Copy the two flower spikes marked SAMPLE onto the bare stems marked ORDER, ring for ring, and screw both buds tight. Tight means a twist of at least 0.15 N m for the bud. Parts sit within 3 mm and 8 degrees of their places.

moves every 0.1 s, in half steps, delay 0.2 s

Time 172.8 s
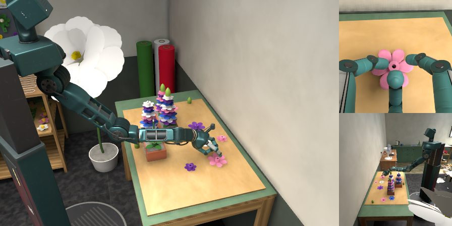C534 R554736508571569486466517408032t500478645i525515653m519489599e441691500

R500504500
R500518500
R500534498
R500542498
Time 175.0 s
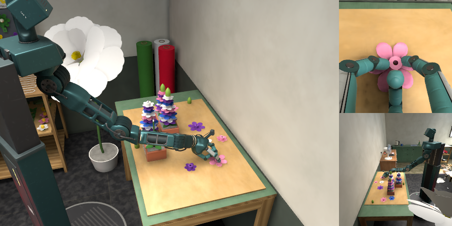C534 R554744507571569486466517408024t500480645i517510656m519489599e444689500

Rt500499499
R500494500e500492500
R500482500t500501498e500480500
R500466500e500466500
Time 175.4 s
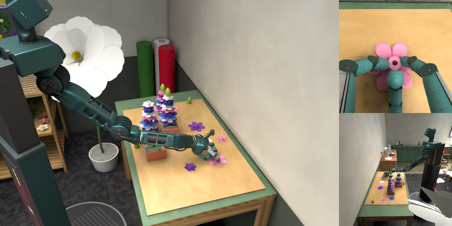C534 R554744507571569486466517408024t500479644i515509656m519489599e444689500

R500454500e498460500
R498444500e496460499
R498446500e496458499
R500448500e498456500
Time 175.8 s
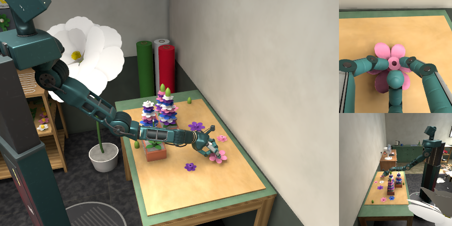C534 R554737507571569487466517408023t500478643i514508656m519489599e443683500

R500454500e500456500
R500456500e502456500
R500458500e502454500
R500456500e502454500
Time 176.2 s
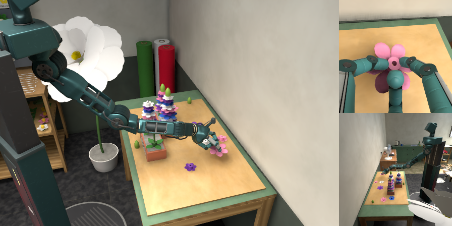C534 R554726507571569486466517408023t500478643i514508656m519489599e443675500

R500456500e502454500
R500456500e500454500
R500454500e500456500
R500460500e502456500
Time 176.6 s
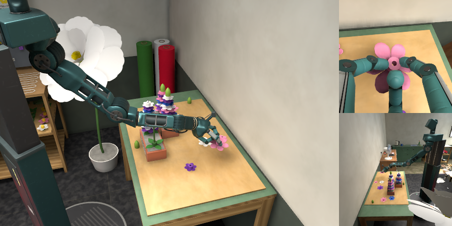C534 R554717507571569486466517408023t500478643i514508656m519489599e443665500

R500470500e506452501
R500484500e504468501
hold
hold
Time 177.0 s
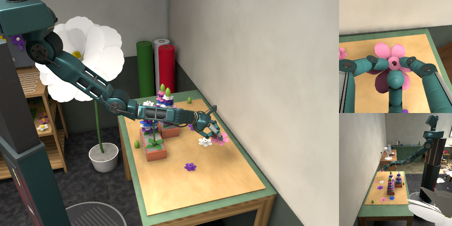C534 R554710507571569487466517408023t500478643i514508656m519489599e443655500

hold
hold
R481490504502490500500
R460478508504480499500
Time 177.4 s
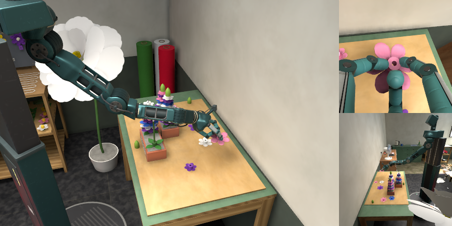C534 R554710507571569486466517408023t500478643i514508656m519489599e444654500

R432464511502472498500
R416452513502470498500
R399444516500470498500
R392440519500472498500
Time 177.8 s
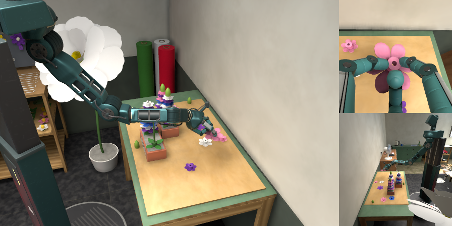C534 R544704509573569498480519404023t500478643i514508656m519489599e435661498

R386440517500474500500
R384444517500478500500
R383448515500484500500
R381452514500486500500
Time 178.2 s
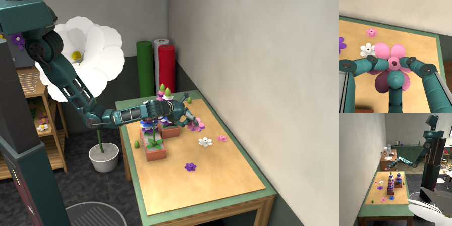C534 R525693513573568511497519402023t500478643i514508656m519489599e418672497

R379458514500488500500
R378464516500488500500
R386480517500486498500
R397500515500486498500
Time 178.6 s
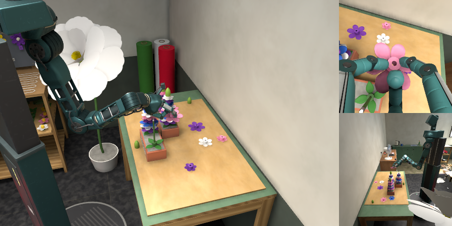C534 R500683516572567518507519402023t500478643i514508656m519489599e402677498

R426520511500490498500
R458528508500494500500
R483522505
R496510501
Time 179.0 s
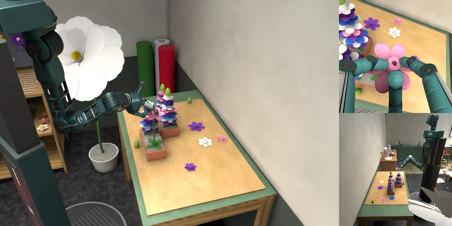C534 R478683519571566524516518403023t500478643i514508656m519489599e385680501

hold
hold
R503504496493500494500
R505510495486500487500
